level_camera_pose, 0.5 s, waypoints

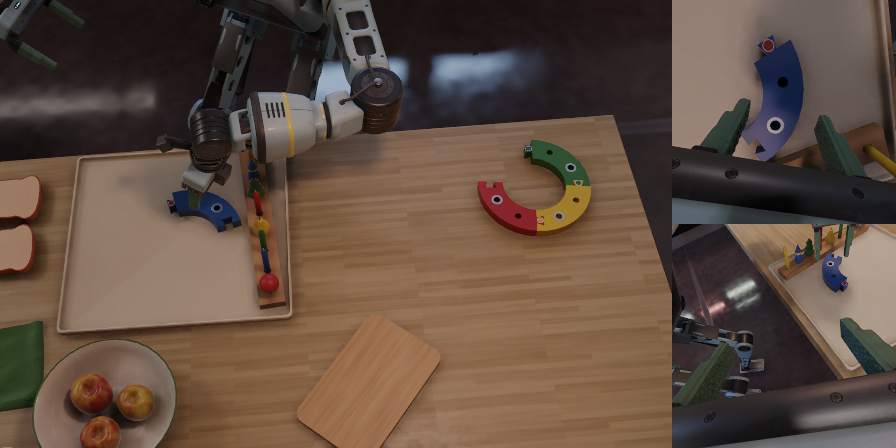R -572 1221 1212, 79 56 -25, -29 -2 -96, 110. L -297 1386 968, -22 97 11, 42 -1 91, 68. Base. Camera 1464, -2 84 54, 100 2 0
R357805553579556475471498404110 L426846492478597511542499591068 B500500500

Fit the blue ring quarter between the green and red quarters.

L426860492478597510542500591068
